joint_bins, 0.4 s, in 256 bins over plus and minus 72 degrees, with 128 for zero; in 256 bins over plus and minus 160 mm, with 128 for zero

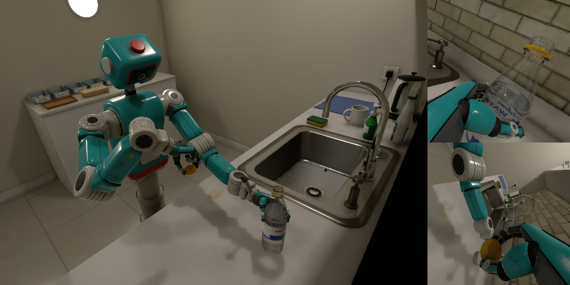R joints 71 29 -33 98 84 -91 -32, 372 -54 244, 24 10 -97, 10 99 13, 27, tips 11 11 82, 16 47 83, 4 48 83, -7 28 38, -14 28 34. L joints 53 -3 -18 36 -69 -7 166, 571 52 116, 72 -68 -14, -68 -73 0, 55, tips 10 1 83, 14 -65 83, 3 -64 83, -8 -65 81, -18 -65 70. Torso joints 435. Camera 800 -386 617, -62 61 -49, 72 69 -6

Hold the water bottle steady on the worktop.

145 117 124 94 139 111 97 43 128 133 127 127 124 127 128 125 127 128 129 127 128 128 127 128 128 128 128 128 128 128 162 128 128 128 128 128 128 128 128 128 128 128 128 128 128 128 128
